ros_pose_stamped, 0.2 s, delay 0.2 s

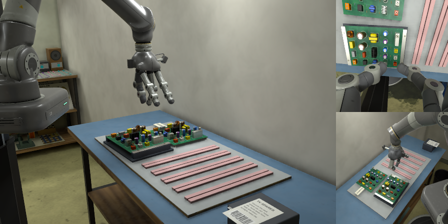R 424 228 1020, 0 0 -100, 60 -80 0, 19, tips 0 -22 175, 30 122 159, 0 20 178, -30 124 157. Base. Camera 580 -985 1301, -6 96 -27, 100 5 -3
pose: {position: {x: 0.4239, y: 0.2279, z: 1.0198}, orientation: {x: -0.949, y: -0.317, z: -0.001, w: 0.001}}
gripper: {position: 0.0194}
thumb: {thumb_x: 0.0000, thumb_y: -0.0225, thumb_z: 0.1754}
index: {index_x: 0.0303, index_y: 0.1220, index_z: 0.1594}
middle: {middle_x: 0.0000, middle_y: 0.0202, middle_z: 0.1778}
ring: {ring_x: -0.0303, ring_y: 0.1243, ring_z: 0.1572}
base: {forward: 0.0000, left: 0.0000, turn_left: 0.000}

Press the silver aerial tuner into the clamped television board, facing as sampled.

finished: true
